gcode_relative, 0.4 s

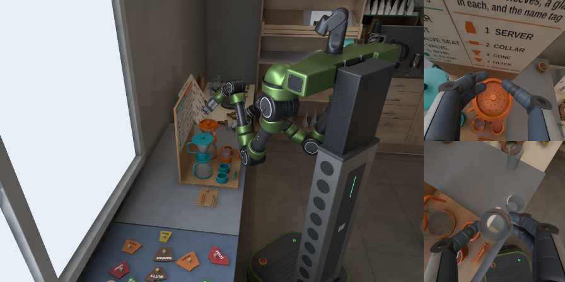R 552 19 148, 50 -6 -87, -11 -99 1, 43, tips 0 -29 145, 12 31 147, -12 30 147. L 597 218 316, 45 54 -71, 77 -64 0, 24, tips 0 21 145, 12 -20 146, -12 -21 147. Base. Camera -706 1101 1075, 70 -49 -52, -58 -81 -1

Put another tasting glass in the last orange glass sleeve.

T1 G91 G1 X-3.9 Y64.4 Z-24.4 A0.1 B0.2 C-3.1 S28.1
T2 G91 G1 X0.0 Y0.8 Z-0.2
